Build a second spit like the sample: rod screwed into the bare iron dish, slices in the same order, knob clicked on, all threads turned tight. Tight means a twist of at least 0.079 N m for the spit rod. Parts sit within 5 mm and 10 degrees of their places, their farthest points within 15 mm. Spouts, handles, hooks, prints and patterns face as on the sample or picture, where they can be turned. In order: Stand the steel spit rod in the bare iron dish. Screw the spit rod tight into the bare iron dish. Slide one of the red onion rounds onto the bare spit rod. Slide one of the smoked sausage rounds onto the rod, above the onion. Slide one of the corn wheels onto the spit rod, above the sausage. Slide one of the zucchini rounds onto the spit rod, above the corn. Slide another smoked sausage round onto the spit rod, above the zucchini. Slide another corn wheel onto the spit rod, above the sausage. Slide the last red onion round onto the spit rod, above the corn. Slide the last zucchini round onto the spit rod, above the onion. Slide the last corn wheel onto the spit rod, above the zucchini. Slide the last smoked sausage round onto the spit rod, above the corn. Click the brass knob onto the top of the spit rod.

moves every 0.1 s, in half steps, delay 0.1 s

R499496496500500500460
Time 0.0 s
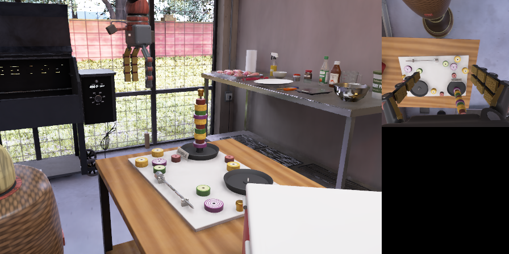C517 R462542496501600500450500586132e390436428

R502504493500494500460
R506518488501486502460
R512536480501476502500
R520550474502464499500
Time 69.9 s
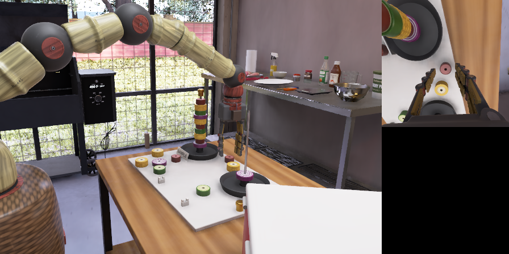C517 R539608528500600500596500530056e459497472

R500522497500500500473
R499528496
R500522497
R498512497
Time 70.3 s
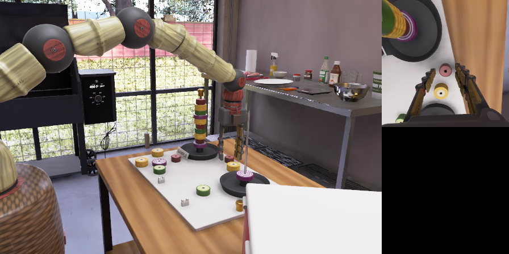C517 R540612528500600500596500530056e460500473

R498502497
hold
hold
hold
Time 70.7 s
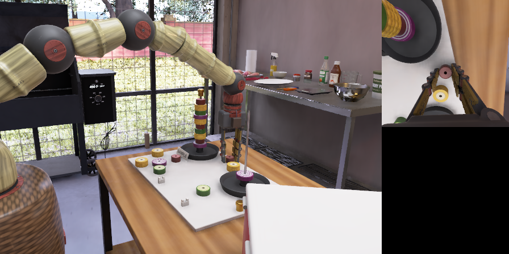C517 R540614528500600500596500530035e460500473

hold
hold
R499474496500500500496
R499450493
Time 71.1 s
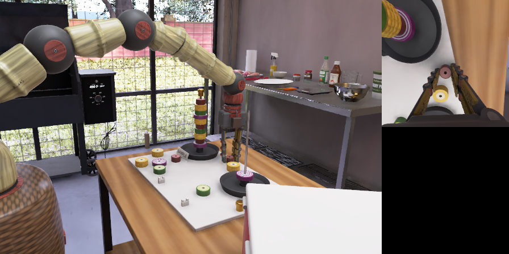C517 R540614528500600500596500530032e460501473

R500420484
R501406469
R504402453
R504408443
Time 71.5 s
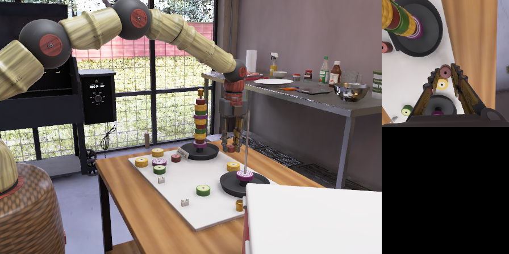C517 R540600525500600500596500530032e458491470

R506414439
R507412438
R506412439
R504412438
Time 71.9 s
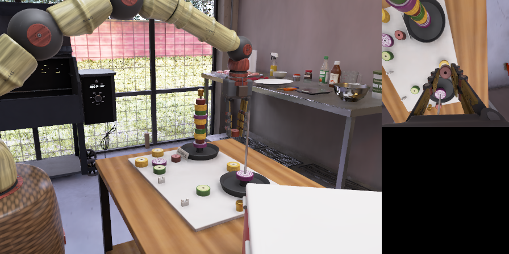C517 R541581513500600500596500530032e454479461

R504412438
R506410437500500500500
R507412438
R506414437
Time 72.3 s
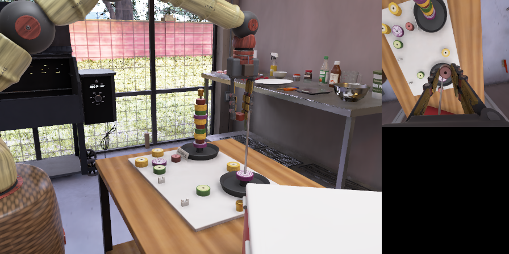C517 R542563500500600500596500530032e450469453

R505424429
R506436421
R508458423
R507478431
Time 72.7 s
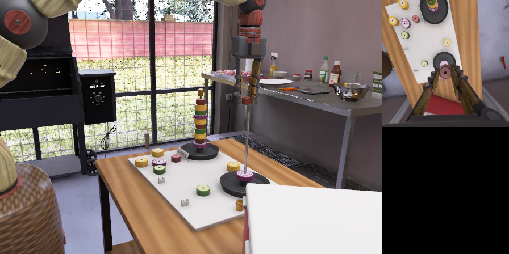C517 R544547485500600500596499529032e447463444

R504494456
R501498482
R499498496
hold
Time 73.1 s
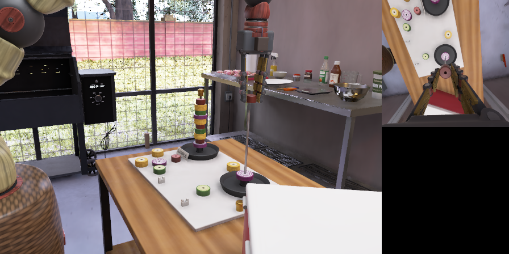C517 R545545475500600500596500529032e447461440

hold
R494496499
R496500498
R494512499
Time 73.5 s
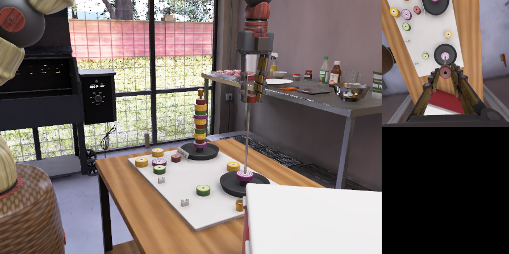C517 R545545475500600500596500530032e447461440

R492526499
R492530499
R494526499
R496522498
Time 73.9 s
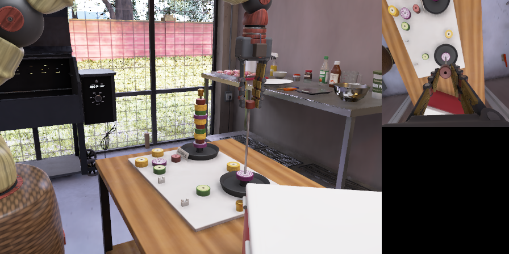C517 R545550475500600500596500530032e447461440

R499522498
R496524498
R496526498
R496518498
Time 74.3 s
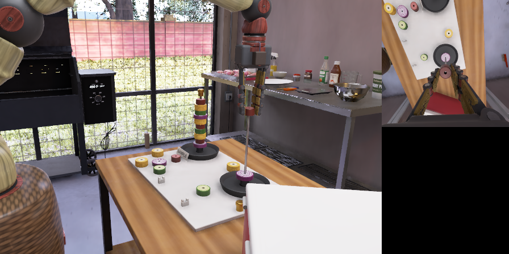C517 R545555475500600500596500530031e447462440

hold
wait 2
R496498498500500500510
R496498498500500500507
hold
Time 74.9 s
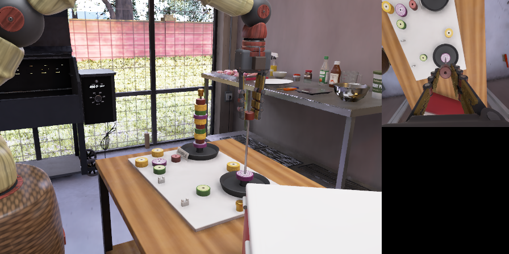C517 R545557475500600500596500530031e448462440

R496496498
hold
hold
R497496500500500500504
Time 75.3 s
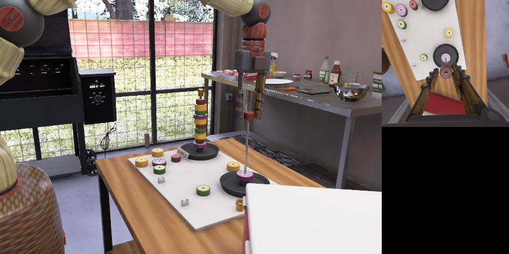C517 R545557475500600500596500530039e448462440

hold
hold
hold
hold
hold
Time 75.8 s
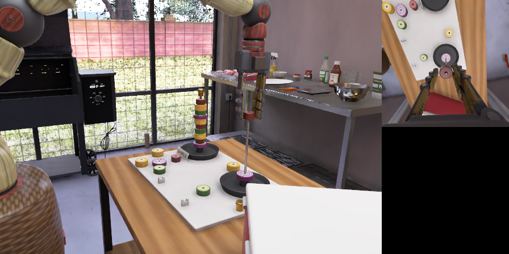C517 R545557475500600500596500530043e448462440

R499494498
R499478498
R498462497500500500478
R504464489
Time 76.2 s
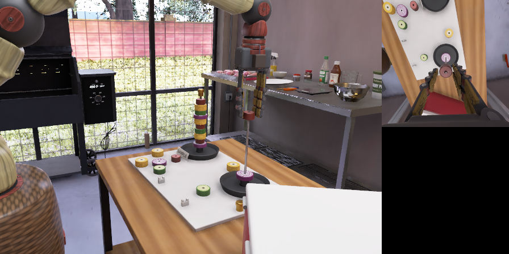C517 R545555475500600500596500530043e448462440

R509480483500500500473
R510494487
R503498495
hold
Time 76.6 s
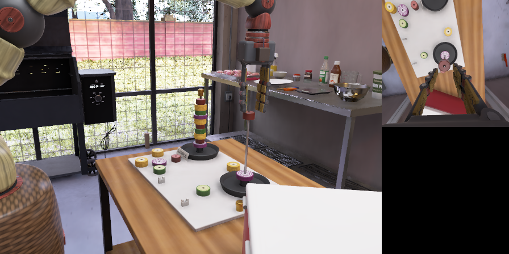C517 R547552473500600500596500530042e448462439

hold
hold
hold
hold
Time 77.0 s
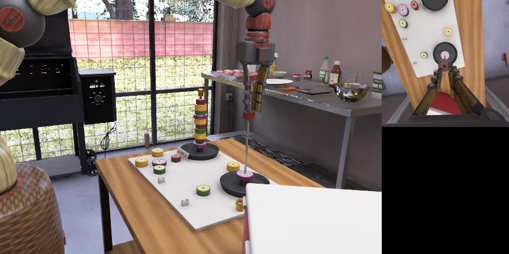C517 R546551473500600500596500530016e448462439

hold
R497506500
R497514500
R496526498
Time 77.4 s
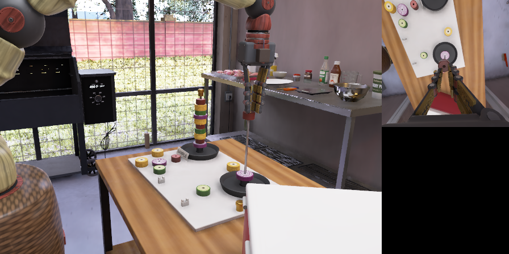C517 R547553473500600500596500530016e448462439

R496538498498500497500
R496554501486498488500
R494564505474498483500
R489572506467498478500
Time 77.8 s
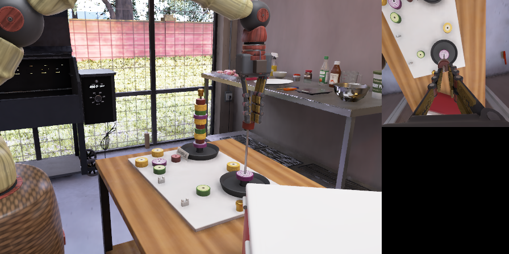C517 R546562473505600494595497530016e448463441

R491576505465498474500
R492576503465496474500
R492578503467496478500
R493580501478496485500
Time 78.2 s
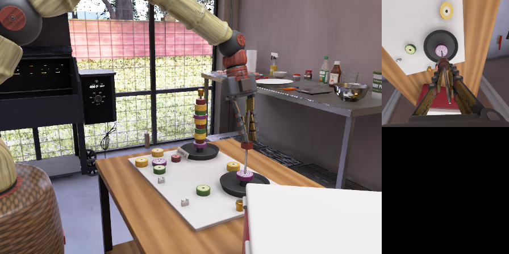C517 R546577475522593470594488533016e446466450

R493582498
R495574494
R494564492
R494550492
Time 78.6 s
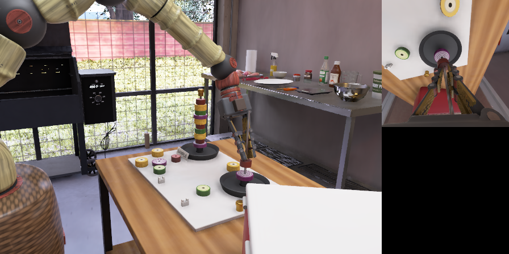C517 R546591476527589464593487536015e449473456

R494540492
R495526494
R495514494
hold
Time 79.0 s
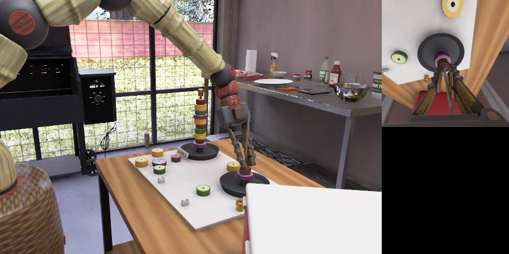C517 R545597476527589464592486536016e450476457

hold
R492504493500500500510
R491496492
R491492492
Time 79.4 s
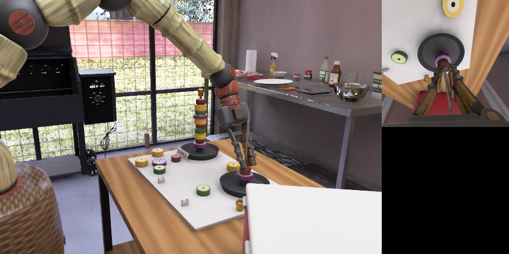C517 R545597476527589464592486536017e450476457

R491488495500500500515
R489484511500502503500
R486484534498506507500
R486486562496512508500
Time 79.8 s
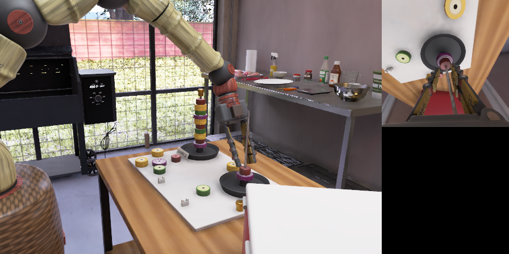C517 R543594477525590464593488535032e449475457

R483492582497518510536
R487502590497528510500
R492516583499538508500
R497528577499542508500
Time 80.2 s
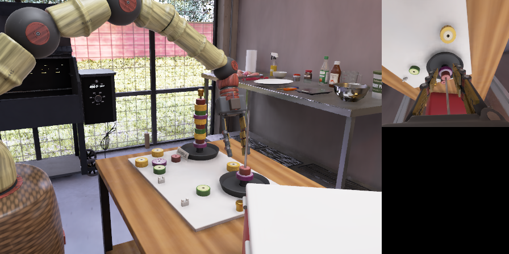C517 R540594495512590458598496519047e453484467

R499532570501540507500
R498538552501530504500
R498540532501520502500
R497528512
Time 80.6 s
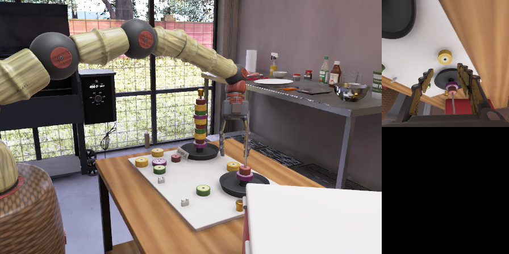C517 R541602509497590457600500493068e461506477

R498512501
R499500496
R499498496502500499500
hold
